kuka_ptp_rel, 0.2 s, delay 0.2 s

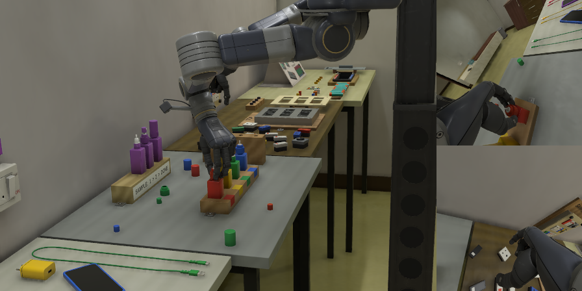R joints 64 99 -111 96 58 -53 78, 539 -371 170, 0 1 -100, 88 -48 0, 47, tips 15 4 124, 15 89 125, 6 43 74, -10 40 66, -22 39 60. L joints 30 84 -112 91 97 -101 -159, 368 201 97, 1 -2 -100, 76 -64 2, 19, tips 15 -29 124, 23 -63 126, 6 -63 125, -10 -43 56, -22 -41 51. Torso joints 598. Base. Camera -116 1641 576, 30 -92 -26, -95 -30 -4

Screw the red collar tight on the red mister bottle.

R: PTP_REL {A1 -0.06, A2 -0.15, A3 -0.11, A4 -0.03, A5 -0.23, A6 0.03, A7 0.15}
R: GRIP(46.5)
L: PTP_REL {A1 2.73, A2 -1.32, A3 1.70, A4 -2.88, A5 4.11, A6 0.82, A7 7.05}
L: GRIP(25.7)
L: SET_thumb({thumb_x -0.1, thumb_y 2.8, thumb_z 0.1})
L: SET_index({index_x 0.3, index_y -2.8, index_z -0.1})
L: SET_middle({middle_x 0.0, middle_y -2.8, middle_z -0.1})
SET_torso({t1 1.3})
